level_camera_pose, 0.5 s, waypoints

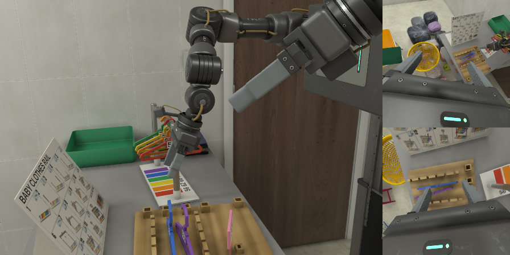R -71 406 929, -42 91 -8, -18 0 98, 74. L 79 93 450, -69 64 33, 42 0 91, 110. Base. Camera 1472, -1 30 95, 100 3 0
R482601482458591492482500598074 L520523362431564533542500591110 B500500500

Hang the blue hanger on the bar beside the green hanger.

R485614465459591494485500599074 L520523363
